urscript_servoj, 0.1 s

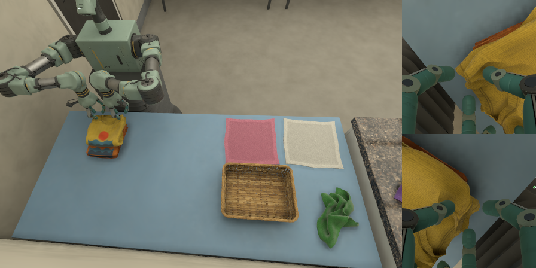R joints 102 27 -97 139 -121 101 78, 333 -90 894, 10 0 -99, -99 -4 -10, 40, tips 0 -28 147, 24 14 147, -24 14 147. L joints 100 19 -94 134 -122 103 86, 332 43 897, 10 0 -99, 99 4 10, 41, tips 0 28 147, 25 -14 147, -25 -15 147. Torso joints 281. Base. Camera 969 612 1835, -49 -10 -87, -8 99 -7
servoj([1.7728, 0.4773, -1.6928, 2.4233, -2.1161, 1.7549, 1.3586]) # right
rq_move(184) # right
set_thumb([0.000, -0.028, 0.147]) # right
set_index([0.024, 0.014, 0.147]) # right
set_middle([-0.024, 0.014, 0.147]) # right
servoj([1.7469, 0.3318, -1.6458, 2.3431, -2.1206, 1.7941, 1.4933]) # left
rq_move(182) # left
set_thumb([0.000, 0.028, 0.147]) # left
set_index([0.025, -0.014, 0.147]) # left
set_middle([-0.025, -0.015, 0.147]) # left
set_torso([0.281])
set_base([0.000, 0.000, 0.0000])

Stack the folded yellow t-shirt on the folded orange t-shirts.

servoj([1.8203, 0.4855, -1.6477, 2.3873, -2.0313, 1.7744, 1.3003]) # right
rq_move(183) # right
set_middle([-0.025, 0.014, 0.147]) # right
servoj([1.7858, 0.3424, -1.6023, 2.3059, -2.0466, 1.8093, 1.4374]) # left
rq_move(181) # left
set_index([0.025, -0.014, 0.146]) # left
set_middle([-0.025, -0.014, 0.147]) # left
